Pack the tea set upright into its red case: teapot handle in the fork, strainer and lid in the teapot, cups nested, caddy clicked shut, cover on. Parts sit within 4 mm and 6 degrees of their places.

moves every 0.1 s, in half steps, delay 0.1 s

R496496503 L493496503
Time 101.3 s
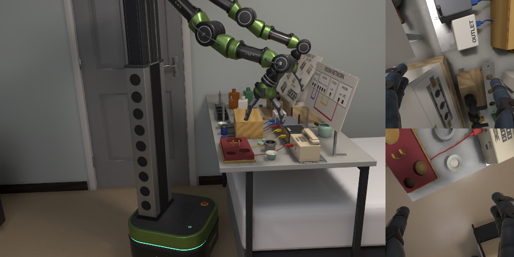C518 R568609617500600500594500467126t500425646i512574647m488574647e516524656 L626609759500600500406500533126t500575645i512426647m488426647e569513775

B499499501
B498496504
B496491509
L492494501 B495486515
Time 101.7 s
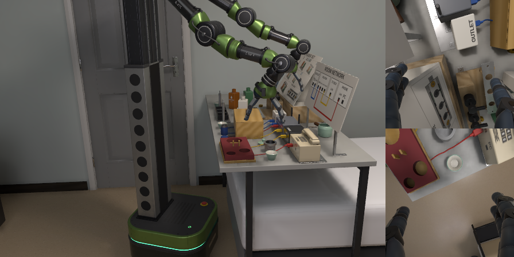C518 R569608618500600500595500468126t500425646i512574647m488574647e516524655 L625609760500600500405500532126t500575645i512426647m488426647e567513775

B492482520
B490478524
B488473528
B487469533
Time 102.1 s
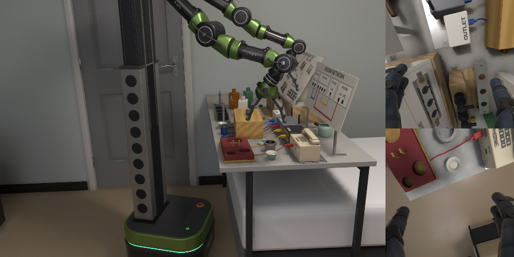C518 R571608618500600500597500474126t500425646i512574647m488574647e515524652 L618609764500600500403500526126t500575645i512426647m488426647e560512775

B486465538
L492494500 B484461542
B483457546
B481453550
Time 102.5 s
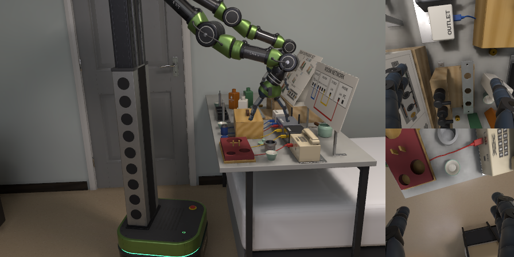C518 R576608620500600500599500488126t500425646i512574647m488574647e516524647 L603609770500600500401500512126t500575645i512426647m488426647e546512774

B480449553
B479446557
B478443561
B477440564
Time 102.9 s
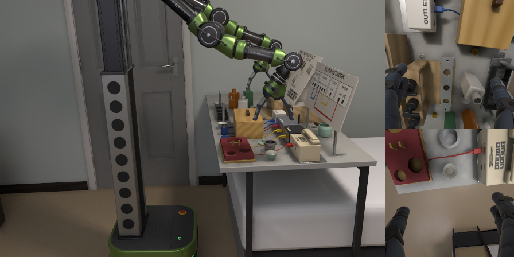C518 R580608622500600500600500504126t500425646i512574647m488574647e517524639 L582609775500600500400500496126t500575645i512426647m488426647e526512770

B476437566
B475435569
B475432571
B474430573
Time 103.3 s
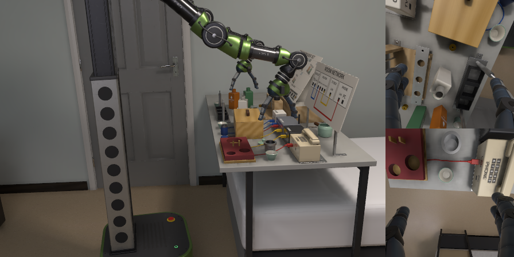C518 R585608626500600500598500521126t500425646i512574647m488574647e520524631 L561609777500600500402500479126t500575645i512426647m488426647e504512760

B474429575
B473428577
B473426578
B472425578
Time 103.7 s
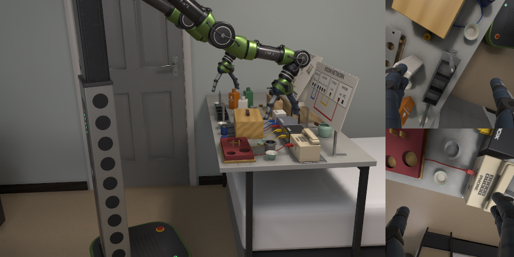C518 R590608631500600500591500542126t500425646i512574647m488574647e526524622 L534609773500600500409500458126t500575645i512426647m488426647e482512745

B472425579
B472425579
B473425579
B473425579
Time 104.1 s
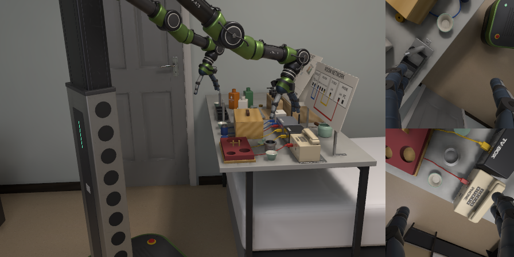C518 R594608638500600500577500563126t500425646i512574647m488574647e534524615 L504609762500600500423500437126t500575645i512426647m488426647e463512725

B473426578
B472427577
B473428576
B474430575
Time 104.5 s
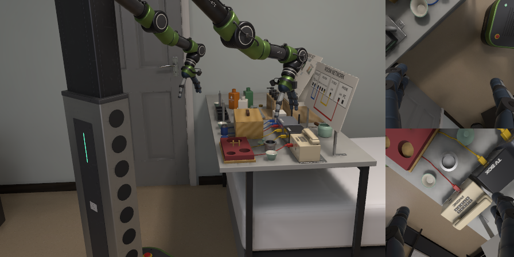C518 R596608646500600500562500579126t500425646i512574647m488574647e542524609 L481609746500600500438500421126t500575645i512426647m488426647e449512701

B475432572
B475434570
B475436568
B476438565
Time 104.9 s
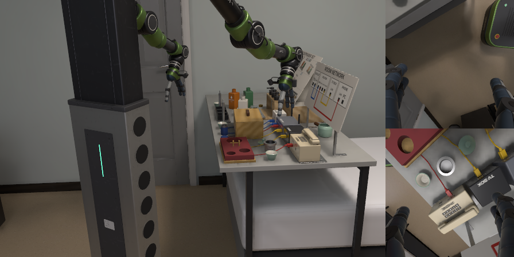C518 R597608652500600500547500588126t500425646i512574647m488574647e551524606 L466609731500600500453500412126t500575645i512426647m488426647e442511677

B477441562
B479445559
B480448555
B481451551
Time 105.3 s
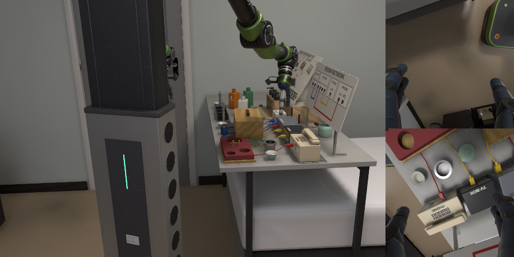C518 R597608657500600500531500595126t500425646i512574647m488574647e559524605 L454609713500600500469500405126t500575645i512426647m488426647e439512656

B482455548
B483459544
B485463540
B486467535
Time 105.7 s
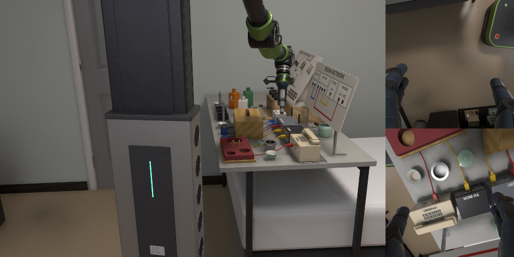C518 R595609662500600500518500598126t500425646i512574647m488574647e565524604 L447609697500600500482500402126t500575645i512426647m488426647e440512640

B488472531
B490476526
B492480521
B493484516
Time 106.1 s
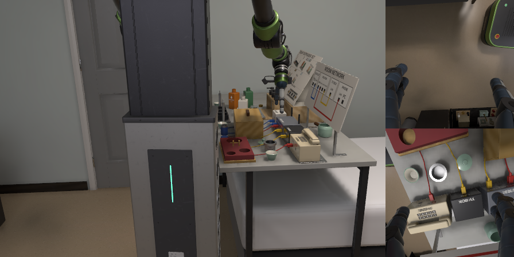C518 R595609664500600500511500599126t500425646i512574647m488574647e569524605 L444609690500600500489500401126t500575645i512426647m488426647e441512631

B495489512
B497494507
B499497503
B498496504
